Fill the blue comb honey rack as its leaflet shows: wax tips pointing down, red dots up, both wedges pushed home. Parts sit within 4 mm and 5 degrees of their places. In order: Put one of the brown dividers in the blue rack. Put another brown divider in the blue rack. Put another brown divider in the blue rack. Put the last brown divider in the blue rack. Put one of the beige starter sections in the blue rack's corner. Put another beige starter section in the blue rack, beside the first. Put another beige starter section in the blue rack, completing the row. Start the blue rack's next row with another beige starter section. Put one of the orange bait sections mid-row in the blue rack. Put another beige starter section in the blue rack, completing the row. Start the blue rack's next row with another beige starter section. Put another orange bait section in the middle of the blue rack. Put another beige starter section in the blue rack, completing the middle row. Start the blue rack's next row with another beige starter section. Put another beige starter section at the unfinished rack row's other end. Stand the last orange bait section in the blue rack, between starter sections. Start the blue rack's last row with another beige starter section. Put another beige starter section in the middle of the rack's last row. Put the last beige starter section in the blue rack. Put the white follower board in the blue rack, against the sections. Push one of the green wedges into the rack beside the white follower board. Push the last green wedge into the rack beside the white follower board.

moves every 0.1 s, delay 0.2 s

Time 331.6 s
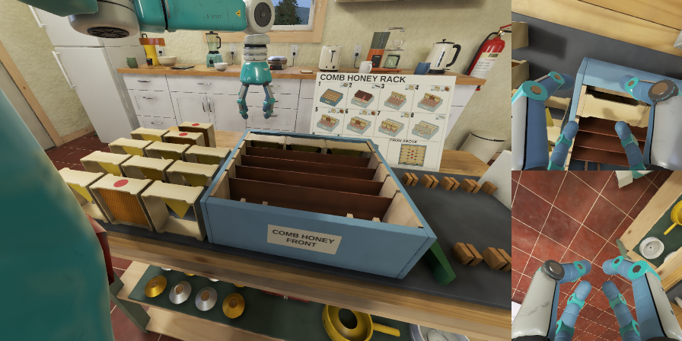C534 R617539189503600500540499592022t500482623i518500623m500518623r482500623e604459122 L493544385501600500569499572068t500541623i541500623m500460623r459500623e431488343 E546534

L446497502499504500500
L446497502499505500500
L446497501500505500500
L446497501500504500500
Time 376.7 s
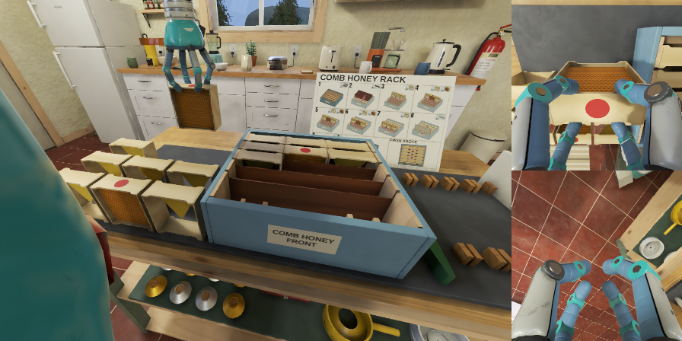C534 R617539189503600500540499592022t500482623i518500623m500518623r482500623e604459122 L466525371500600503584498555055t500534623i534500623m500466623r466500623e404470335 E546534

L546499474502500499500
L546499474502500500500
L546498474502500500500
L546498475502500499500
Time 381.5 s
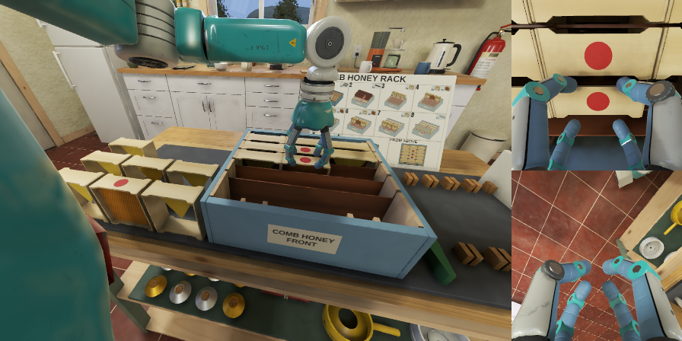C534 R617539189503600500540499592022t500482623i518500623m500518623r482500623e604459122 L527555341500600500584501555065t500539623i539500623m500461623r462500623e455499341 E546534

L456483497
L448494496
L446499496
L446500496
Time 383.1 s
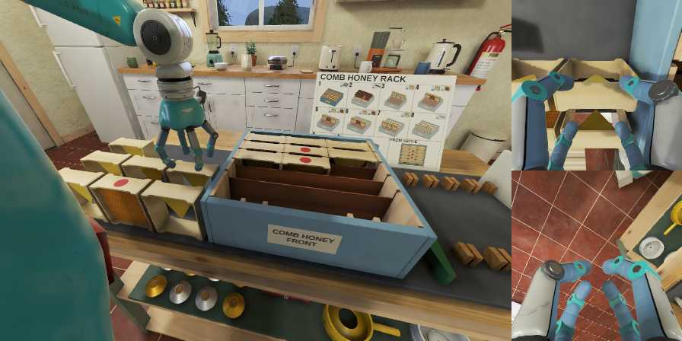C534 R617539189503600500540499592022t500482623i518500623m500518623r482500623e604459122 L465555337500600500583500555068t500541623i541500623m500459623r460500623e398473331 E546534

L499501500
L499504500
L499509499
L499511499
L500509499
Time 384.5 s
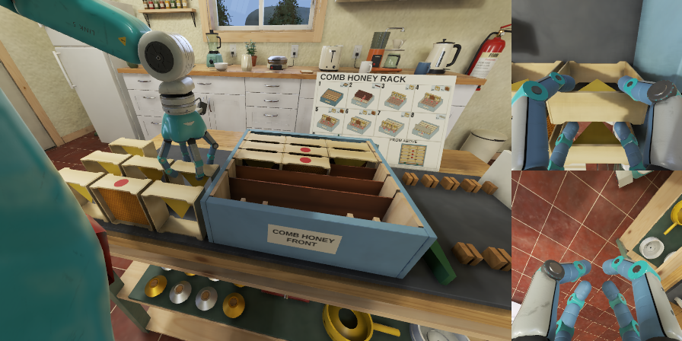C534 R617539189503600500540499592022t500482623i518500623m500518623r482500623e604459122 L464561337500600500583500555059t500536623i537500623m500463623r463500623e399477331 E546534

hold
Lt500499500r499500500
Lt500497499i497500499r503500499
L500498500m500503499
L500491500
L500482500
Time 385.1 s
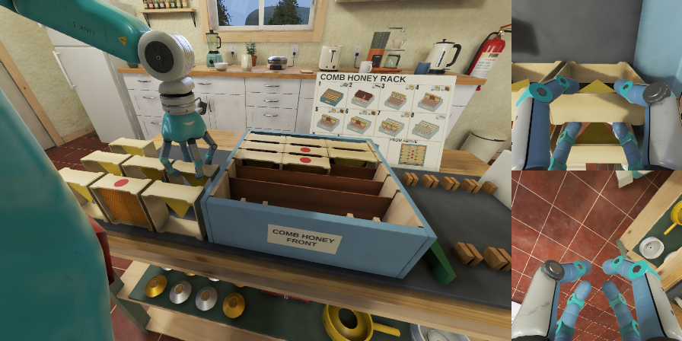C534 R617539189503600500540499592022t500482623i518500623m500518623r482500623e604459122 L464561337500600500583500555055t500533623i534500623m500466623r465500623e399477332 E546534

L500469500
L500457500
L500451500
L501450499
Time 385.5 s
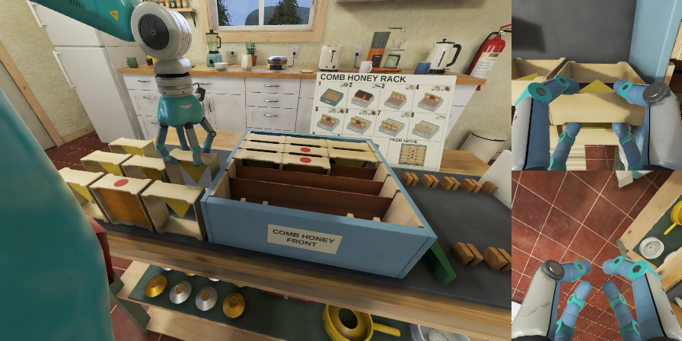C534 R617539189503600500540499592022t500482623i518500623m500518623r482500623e604459122 L464548337500600500583500555054t500533623i534500623m500465623r465500623e398468330 E546534

L510452499
L521458499
L534472499501500499500
L544486499502500498500
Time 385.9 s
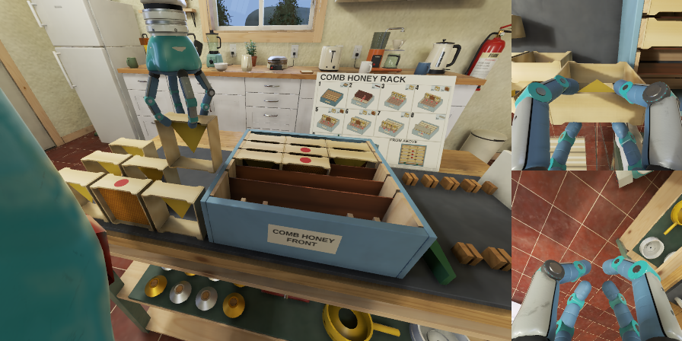C534 R617539189503600500540499592022t500482623i518500623m500518623r482500623e604459123 L469528337500600500583500555054t500533623i534500623m500465623r465500623e399460330 E546534

L549494498
L550497497502500499500
L550498496e552525518
L550499496502500498500e552517513
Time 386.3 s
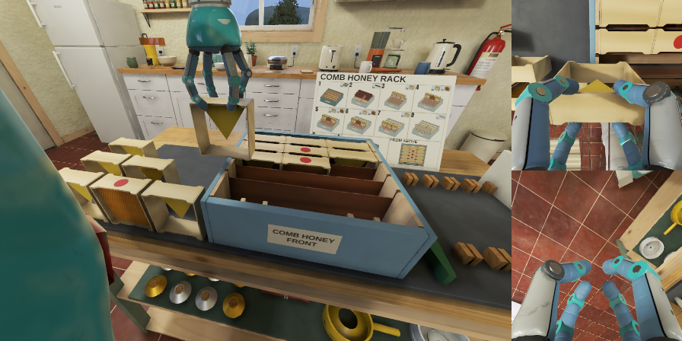C534 R617539189503600500540499592022t500482623i518500623m500518623r482500623e604459122 L490524336502600503583497555054t500533623i534500623m500465623r465500623e417477341 E546534

L550499497502500498500
L549499497502501498500
L549498497502500498500
L549499496502500498500
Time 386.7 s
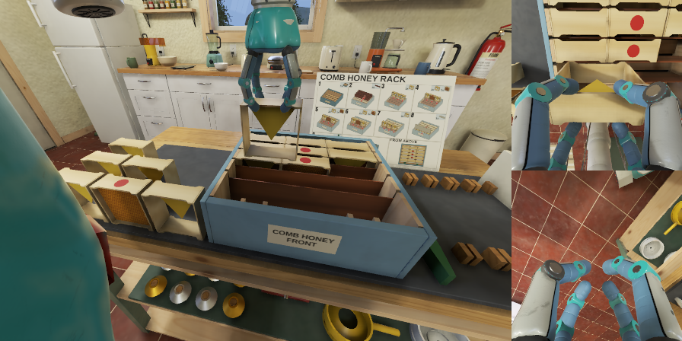C534 R616539189503600500540499592022t500482623i518500623m500518623r482500623e604459122 L512524335504600505583494555054t500533623i534500623m500465623r465500623e440484345 E546534

L549499496502500498500
L550499497502500498500
L549498497502500498500
L546498497502500498500
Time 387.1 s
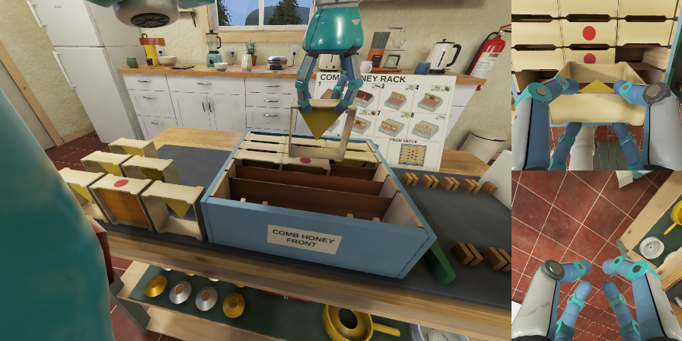C534 R617539189503600500540499592022t500482623i518500623m500518623r482500623e604459122 L534525333506600508583491555054t500533623i534500623m500465623r465500623e462485343 E546534

L537500497502500499500
L527503498502500499500
L516507499
L507509499
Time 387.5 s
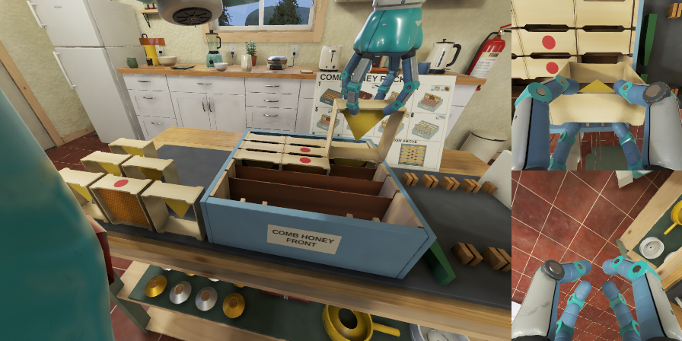C534 R617539189503600500540499592022t500482623i518500623m500518623r482500623e604459122 L551525333507599510583488555054t500533623i534500623m500465623r465500623e477485338 E546534

L502507499
Li498500500m499504499r503500500
hold
hold
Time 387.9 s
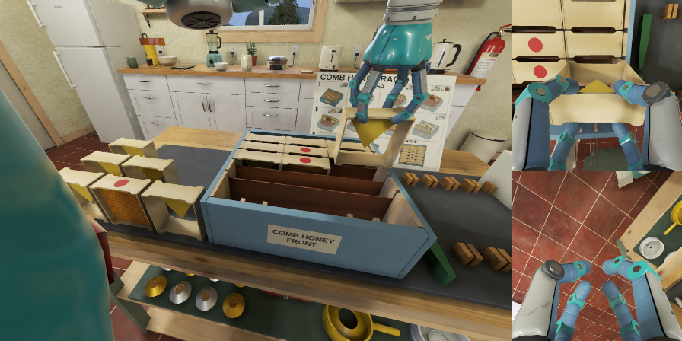C534 R617539189503600500540499592022t500482623i518500623m500518623r482500623e604459122 L554529332508599510583488554054t500533623i534500623m500466623r465500623e479486337 E546534

hold
L500498500500499499500
L500502499
L499506499
L499506499m499503499
L499504500
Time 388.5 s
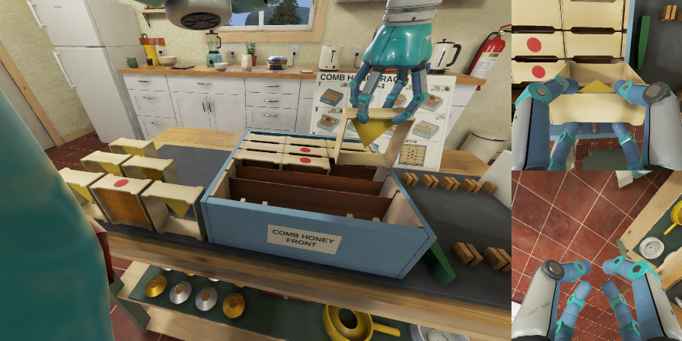C534 R617539189503600500540499592022t500482623i518500623m500518623r482500623e604459122 L554530332509599510582487555054t500533623i535500623m500466623r465500623e478487337 E546534

L497502500500500501500
L495501500500500502500
L498503501500500503500
L502505501501500503500
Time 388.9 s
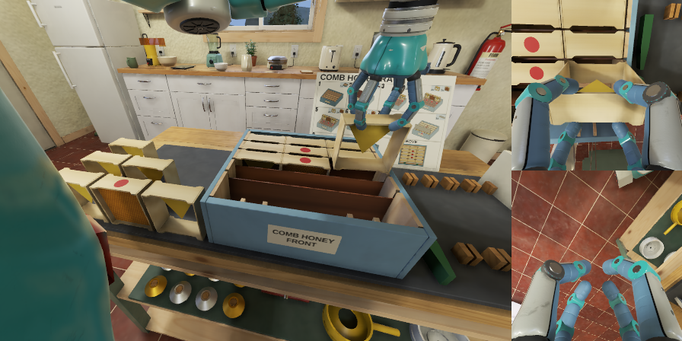C534 R617539189503600500540499592022t500482623i518500623m500518623r482500623e604459122 L553532333508599510583488555054t500533623i535500623m500466623r465500623e478488337 E546534

L504508500501500503500
L503511499
L501507498499500501500m499503500
L500503498498500501500
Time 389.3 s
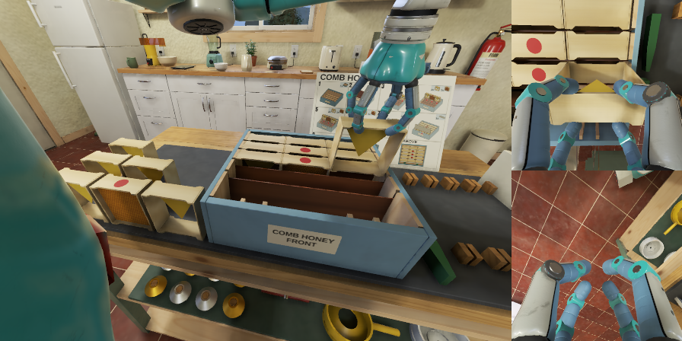C534 R617539189503600500540499592022t500482623i518500623m500518623r482500623e604459122 L554535333503599511583491555054t500533623i535500623m500466623r465500623e481489335 E546534

L500502502495500501500
L501503506493500502500m499503499
L501508507494500501500m499504499r504500499
L501513505495500501500m499504499
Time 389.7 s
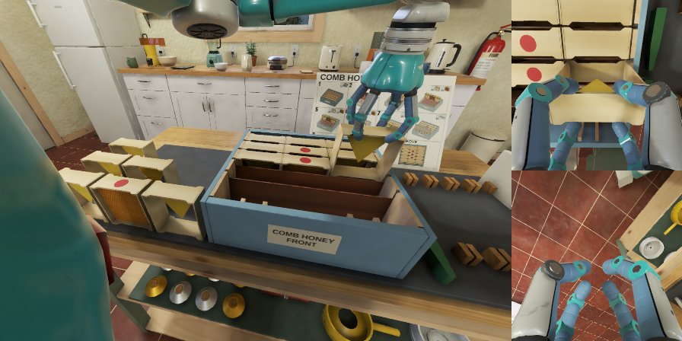C534 R617539189503600500540499592022t500482623i518500623m500518623r482500623e604459123 L554538334501600506583496556055t500533623i534500623m500465623r465500623e482490334 E546534

L500523503m499503499
L500532501m499503500r503500500
L499534499m499503500
L499529499m499503500
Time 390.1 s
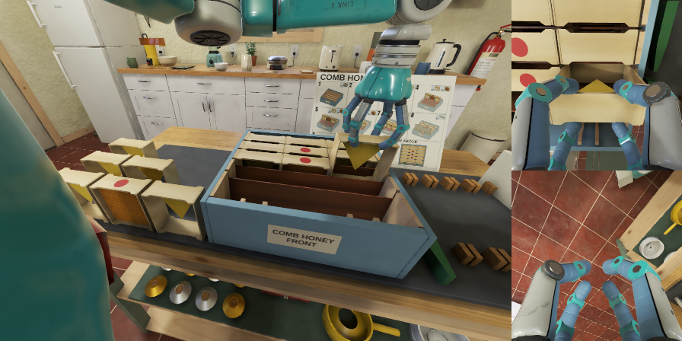C534 R617539189503600500540499592022t500482623i518500623m500518623r482500623e604459122 L555546336500600499583501556054t500533623i535500623m500466623r465500623e483494332 E546534

L499518499m499503499
L499508499t500498499m499503499
L500502499t500499500i499500500m500501500r501500500
Lt500501500i501500500m500499500r499500500
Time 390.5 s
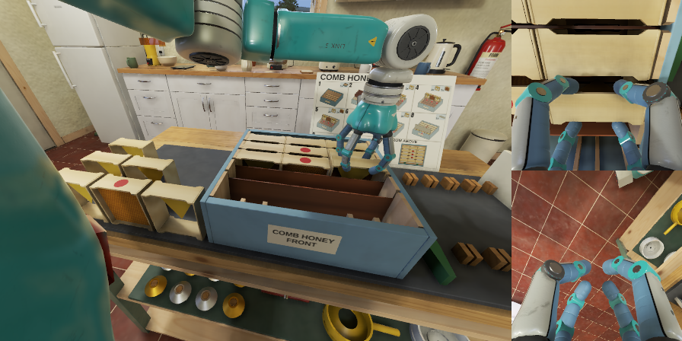C534 R617539189503600500540499592022t500482623i518500623m500518623r482500623e604459122 L555558336500600500583500556054t500533623i534500623m500466623r465500623e483499331 E546534

L499499499t500502500i502500500m500497500r497500500
Lt500502500i503500500m500497500
hold
Lt500501500m500499500r500500499
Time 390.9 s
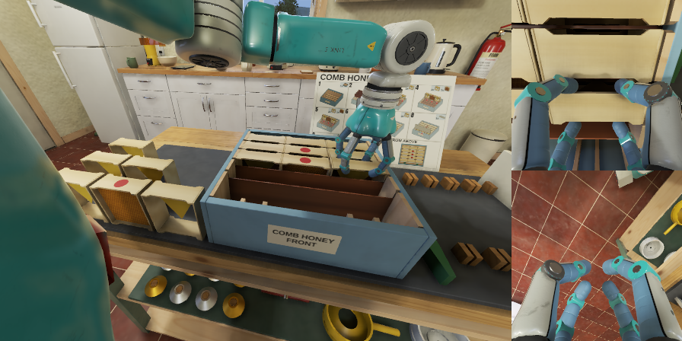C534 R617539189503600500540499592022t500482623i518500623m500518623r482500623e604459122 L555558335500600500583500556059t500536623i536500623m500463623r463500623e483499330 E546534

Lr501500500
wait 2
L500493500t500505500i504500500m500496500r496500500
L500485500
L500476500t500504500i503500500
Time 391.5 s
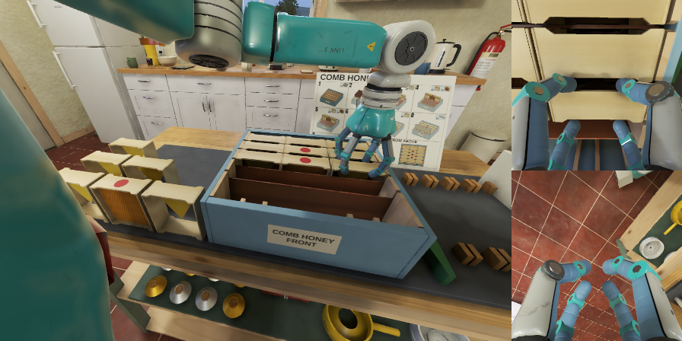C534 R617539189503600500540499592022t500482623i518500623m500518623r482500623e604459122 L555558335500600500583500556061t500537623i538500623m500463623r463500623e483498331 E546534

L499470500
L499474499
L499482499
L500491500
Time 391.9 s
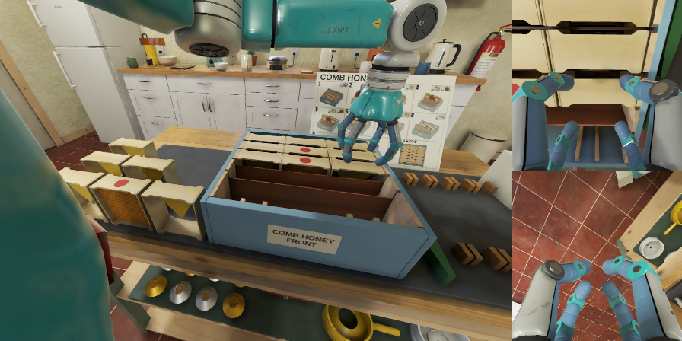C534 R617539189503600500540499592022t500482623i518500623m500518623r482500623e604459122 L555548335500600500583500556069t500541623i541500623m500459623r459500623e483493333 E546534

hold
hold
L499499499
B500500501
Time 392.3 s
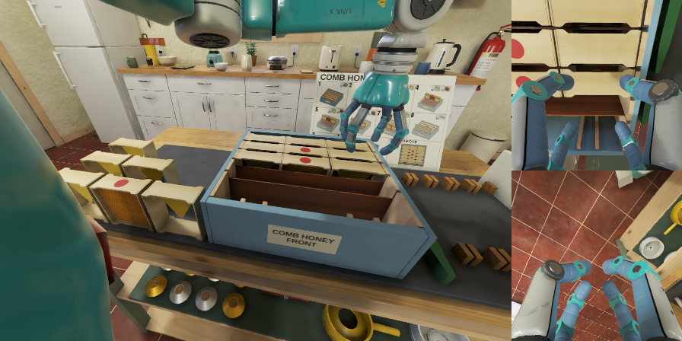C534 R617539189503600500540499592022t500482623i518500623m500518623r482500623e604459122 L555545336500600500583500556069t500541623i541500623m500459623r459500623e483492333 E546534

B501500508
B503500521
L499499500 B506501537
R500499501 L498499501 B508502549
B509503558
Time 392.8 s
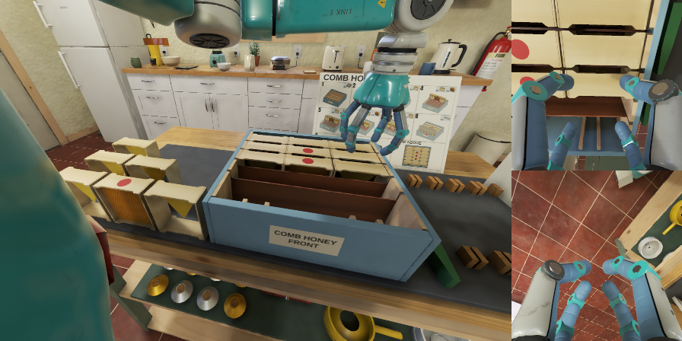C534 R617539189503600500540499592022t500482623i518500623m500518623r482500623e606459125 L555545336500600500583500556069t500541623i541500623m500459623r459500623e481492334 E546534

R500499501 B510504565
B511506565
L499499500 B511509561
R500499501 B511511554
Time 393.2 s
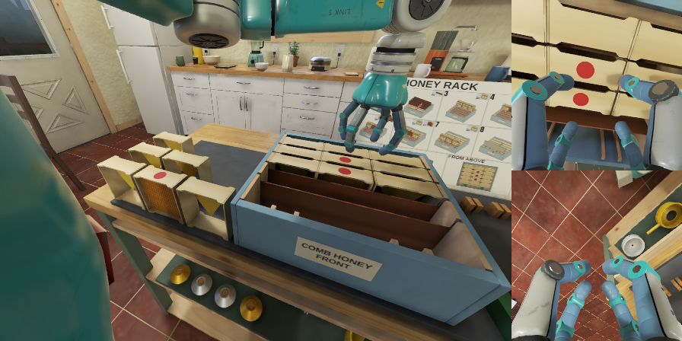C534 R617539189503600500540499592022t500482623i518500623m500518623r482500623e608459127 L555545336500600500583500556069t500541623i541500623m500459623r459500623e479492333 E546534

B509513547
B507515535
L500498498 B504518523
B501520510
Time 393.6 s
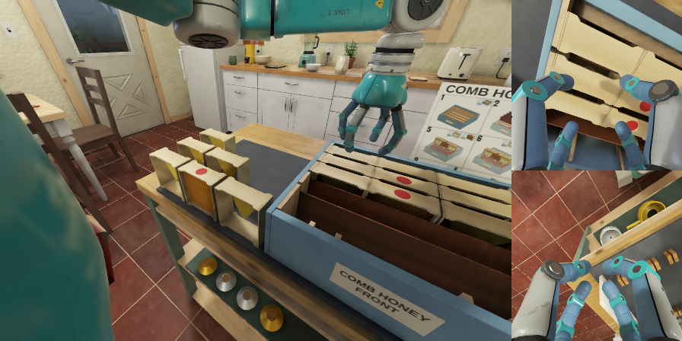C534 R617539189503600500540499592022t500482623i518500623m500518623r482500623e607459125 L554545336500600500583500556069t500541623i541500623m500459623r459500623e481492333 E546534

R498498497 L500498498 B498520503
hold
hold
R500499500
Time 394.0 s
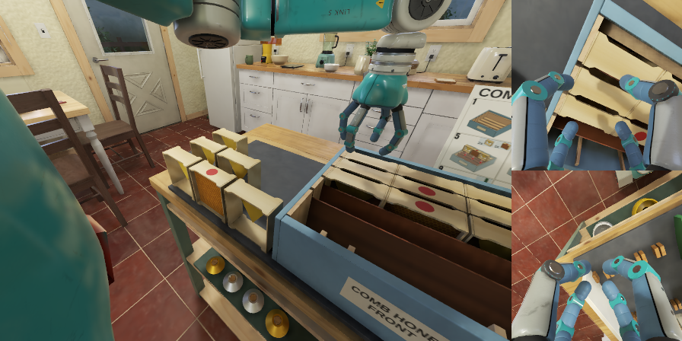C534 R616539189503600500540499592022t500482623i518500623m500518623r482500623e604459122 L555545335500600499583500556069t500541623i541500623m500459623r459500623e482492333 E546534

hold
hold
hold
hold
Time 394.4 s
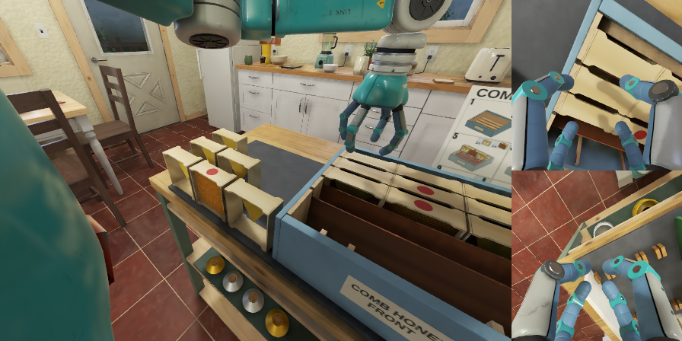C534 R616539189503600500540499592022t500482623i518500623m500518623r482500623e604459122 L555545336500600500583500556069t500541623i541500623m500459623r459500623e482492333 E546534

hold
B500500500 E499500
E485500
E460500
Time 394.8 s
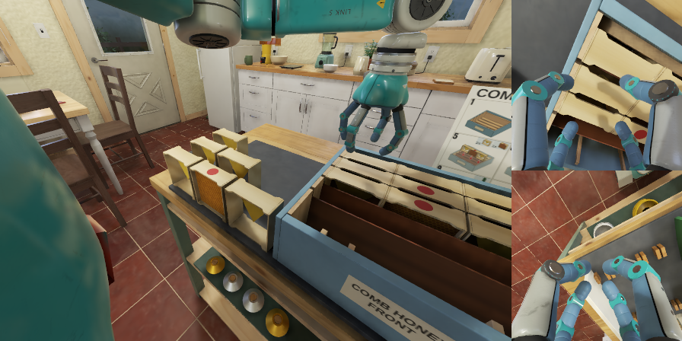C534 R616539189503600500540499592022t500482623i518500623m500518623r482500623e604459123 L555545336500600500583500556069t500541623i541500623m500459623r459500623e483492333 E546534

E438500
E434500
E452500
hold
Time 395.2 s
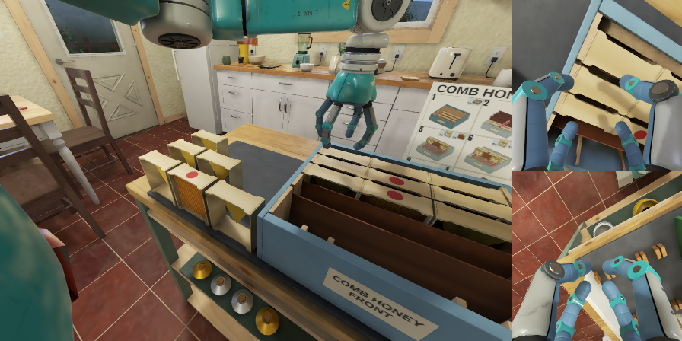C534 R621539210503600501523499597022t500482623i518500623m500518623r482500623e620459142 L534545344500600500572500569069t500541623i541500623m500459623r459500623e464492329 E536534

hold
hold
hold
hold
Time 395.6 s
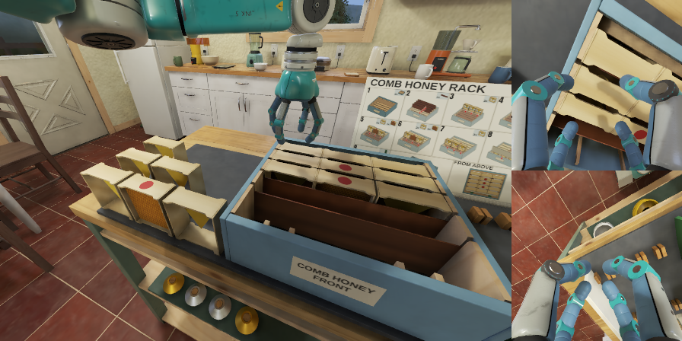C534 R621539225503600501511499599022t500482623i518500623m500518623r482500623e629459158 L519545347500600500563500578069t500541623i541500623m500459623r459500623e451492323 E529534

hold
L492498501500501500500
L482498504500503500500
L468498508500505500500
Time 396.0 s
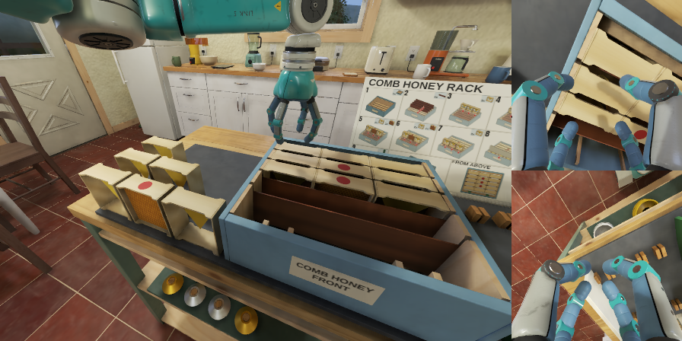C534 R621539225503600501511499599022t500482623i518500623m500518623r482500623e629459158 L519545347500600500563500578069t500541623i541500623m500459623r459500623e449492323 E528534

L457497510500507500500
L452497511500508500500
L450497512500508500500
L450497512500508500500
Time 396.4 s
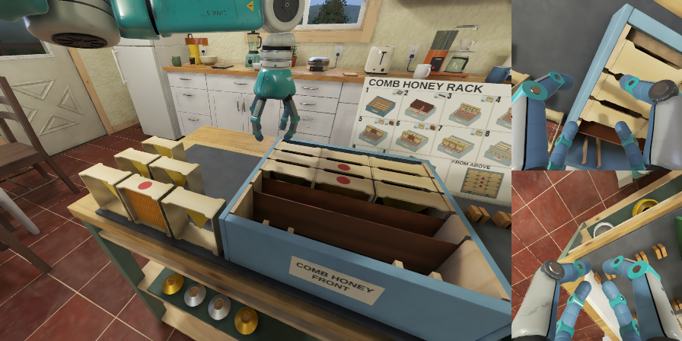C534 R621539225503600501511499599022t500482623i518500623m500518623r482500623e629459158 L503545351500600500569500572069t500541623i541500623m500459623r459500623e433492325 E528534

L450497513500508500500
L450497512500508500500
L450497512500508500500
L450497512499508500500
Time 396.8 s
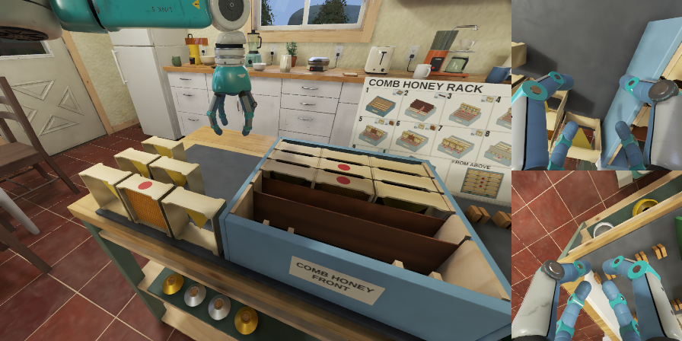C534 R621539225503600501511499599022t500482623i518500623m500518623r482500623e630459158 L481544357500600500578500563069t500541623i541500623m500459623r459500623e415489323 E528534

L450497512500508500500
L450497512500508500500
L451497512500508500500
L452498512500507500500
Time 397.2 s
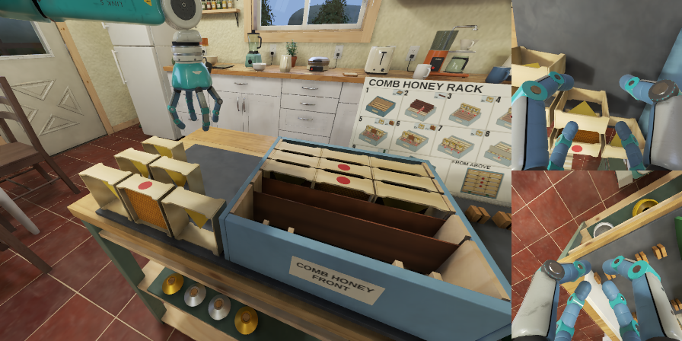C534 R621539225503600501511499599022t500482623i518500623m500518623r482500623e630459158 L459543362500600500585500552069t500541623i541500623m500459623r459500623e399485318 E528534

L454499511500507500500
L463504509500506500500
L473511507500505500500
L485515503
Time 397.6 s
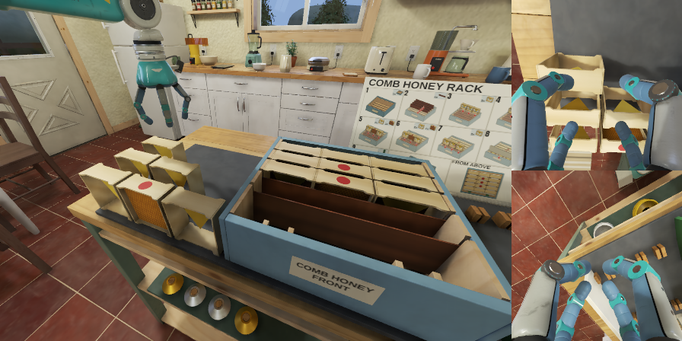C534 R621539225503600501511499599022t500482623i518500623m500518623r482500623e630459158 L438543368500600500590500543069t500541623i541500623m500459623r459500623e390481314 E528534

L493515501
L498509500
hold
L500499499
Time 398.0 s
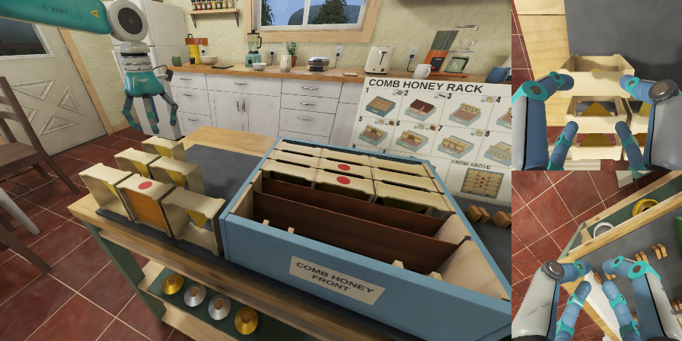C534 R621539225503600501511499599022t500482623i518500623m500518623r482500623e630459158 L432549369500600500592500540069t500541623i541500623m500459623r459500623e389483313 E528534

hold
hold
L500501500
L501505501
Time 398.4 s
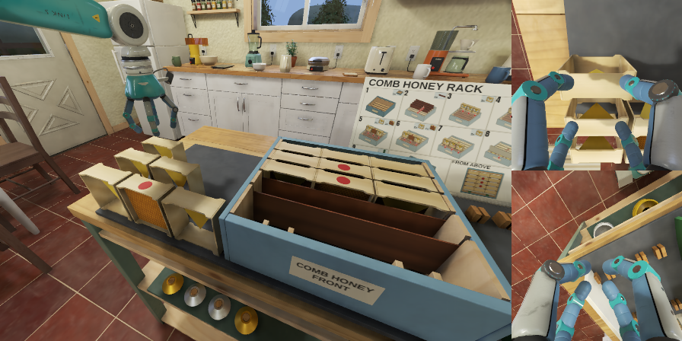C534 R621539225503600501511499599022t500482623i518500623m500518623r482500623e630459158 L432550369500600500592500540069t500541623i541500623m500459623r459500623e389483313 E528534

L501511501
L500515500
L499517500
L500517500
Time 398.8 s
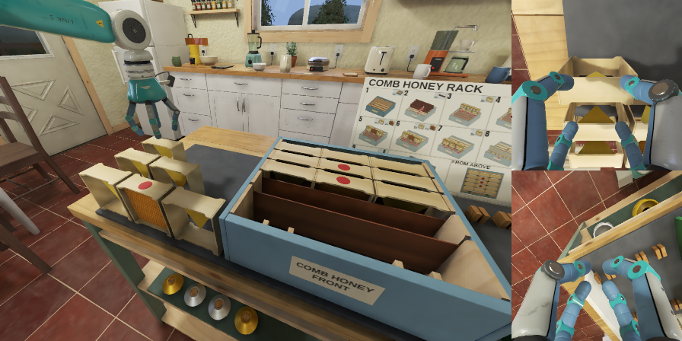C534 R621539225503600501511499599022t500482623i518500623m500518623r482500623e629459158 L433554370500600500592500540069t500541623i541500623m500459623r459500623e390486313 E528534

L500513499
L499507499
L499502499
L500500499
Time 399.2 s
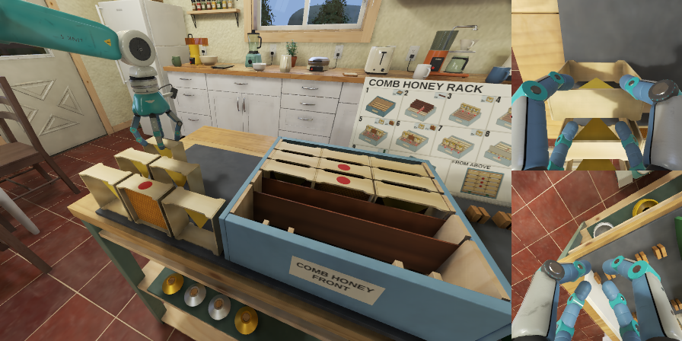C534 R621539225503600501511499599022t500482623i518500623m500518623r482500623e629459158 L433560370500600500592500540069t500541623i541500623m500459623r459500623e391489313 E528534

Lt500496500i496500500m500504500r504500500
Lt500492500i493500500m500508500r507500500
Lt500497500i496500500m500504500r504500500
Lt500497500i497500500m500503500
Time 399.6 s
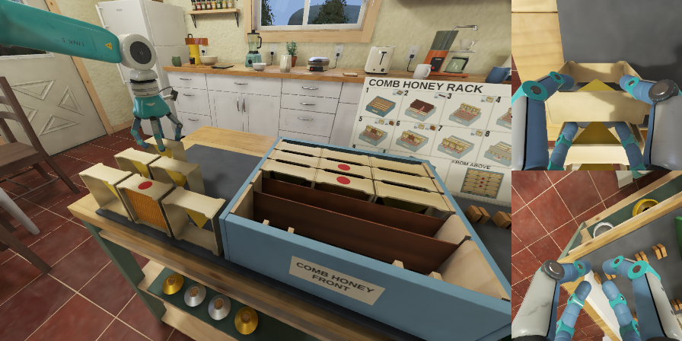C534 R621539225503600501511499599022t500482623i518500623m500518623r482500623e629459158 L433561370500600500592500540066t500539623i540500623m500460623r460500623e392489313 E528534

Lt500495500i495500500m500505500r505500500
hold
Lt500498500i495500500m500505500
Lt500498499i496500499m500504499r503500499
L499497500
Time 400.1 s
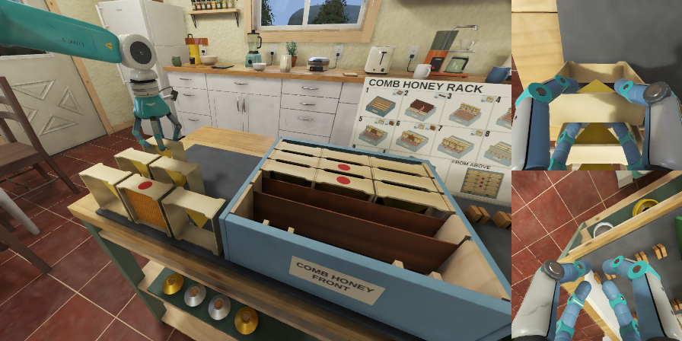C534 R621539225503600501511499599022t500482623i518500623m500518623r482500623e630459158 L433561370500600500592500540055t500534624i534500624m500466624r465500623e392489313 E528534

L500491500t500497499i497500499m500503499
L500482500
L500468500
L500456499
L504450497
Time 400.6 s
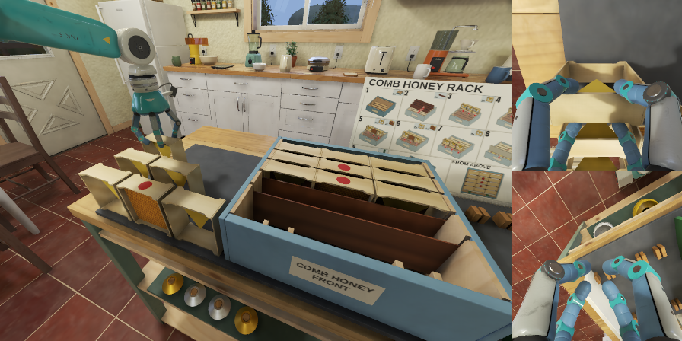C534 R621539225503600501511499599022t500482623i518500623m500518623r482500623e630459158 L433556370500600500592500540055t500534623i534500623m500466623r465500623e390486313 E528534

L509450494
L517454488
L525461483
L533471478501500500500
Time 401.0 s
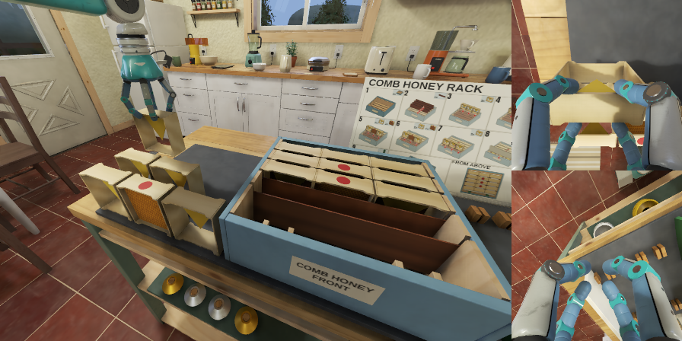C534 R621539225503600501511499599022t500482623i518500623m500518623r482500623e630459158 L436535368500600500592500540055t500534623i534500623m500466623r465500623e389476313 E528534

L539481474502500499500
L541490472502500499500
L541496472502500499500
L542498472502500499500
